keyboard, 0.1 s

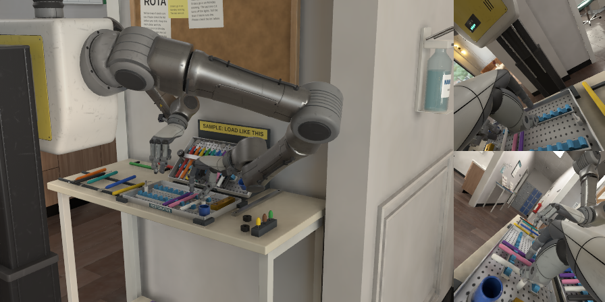R -94 488 1425, -35 90 25, -73 -43 54, 7, tips 16 33 135, 17 67 135, 7 47 80, -11 43 71. L -216 450 1529, -9 97 -22, 41 24 88, 6, tips 16 -34 134, 17 -67 135, 7 -47 80, -11 -43 71. Camera 545, 0 25 97, 100 1 0

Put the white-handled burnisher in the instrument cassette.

R> a1 L> a14 w12 k1 e9 j1
